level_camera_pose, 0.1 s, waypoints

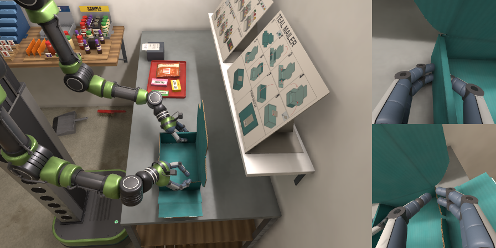R 19 847 439, 79 59 17, -2 30 -96, 9, tips 0 -14 145, 12 12 146, -12 13 146. L 19 951 708, 69 71 -15, -8 -13 -99, 4, tips 0 16 142, 12 -5 145, -12 -6 146. Base. Camera 1806, 2 77 64, 100 -2 0
R505712360579559517498530404009t500500500i500500500m500500500 L505738427569571485492487401004t500500500i500500500m500500500 B500500500

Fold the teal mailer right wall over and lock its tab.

R502707330569564534513535407015t500497501i500503501m500501501 L505739427569571484492486401000t500482492i500518490m500519490
